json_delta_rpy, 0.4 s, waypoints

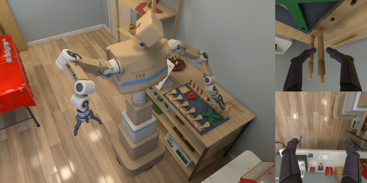R 288 -521 467, 0 0 -100, 0 100 0, 126, tips 0 -74 146, 0 74 147. L 413 604 112, 47 48 -74, -71 71 0, 27, tips 0 22 146, 0 -21 147. Base. Camera 959 -619 1417, -59 37 -72, 52 86 2

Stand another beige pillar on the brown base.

{"right": {"position": {"x": -0.1, "y": 0.0, "z": 0.0}, "rotation": {"roll": 0.0, "pitch": -0.1, "yaw": 0.0}, "index": {"index_x": 0.0, "index_y": -0.1, "index_z": 0.0}}, "left": {"position": {"x": 0.2, "y": -0.4, "z": -0.9}, "grip": 0.14, "thumb": {"thumb_x": 0.0, "thumb_y": -5.0, "thumb_z": 0.0}, "index": {"index_x": 0.0, "index_y": 5.0, "index_z": 0.0}}, "base": {"forward": 0.2, "left": 0.0, "turn_left": 0.0}}
